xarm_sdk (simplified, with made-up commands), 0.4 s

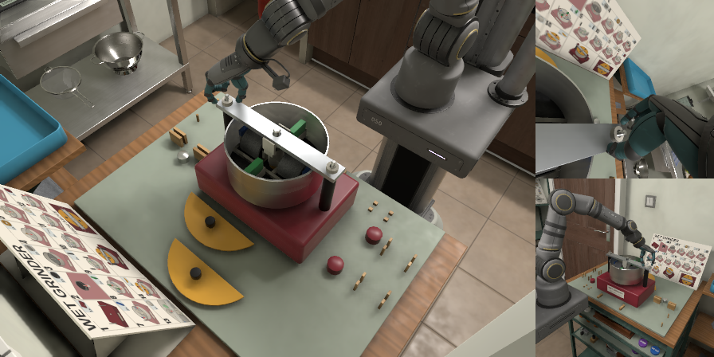R 459 -253 239, -11 -15 -98, 71 -71 3, 23, tips 12 13 104, 13 61 105, 5 36 60. Base. Camera 883 211 828, -45 -38 -81, -64 76 0
arm.set_servo_cartesian([458.6, -252.9, 238.8, 178.3, 10.2, 44.6])
arm.set_gripper_position(239)
arm.move_thumb(12.0, 13.2, 104.1)
arm.move_index(13.2, 61.0, 105.1)
arm.move_middle(5.3, 36.1, 60.4)
base.move(0.0, 0.0, 0.0)

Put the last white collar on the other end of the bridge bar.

arm.set_servo_cartesian([458.0, -252.6, 246.6, 178.2, 10.3, 44.6])
arm.set_gripper_position(258)
arm.move_thumb(13.5, 12.1, 103.7)
arm.move_index(13.5, 61.7, 105.6)
arm.move_middle(4.7, 36.1, 61.7)
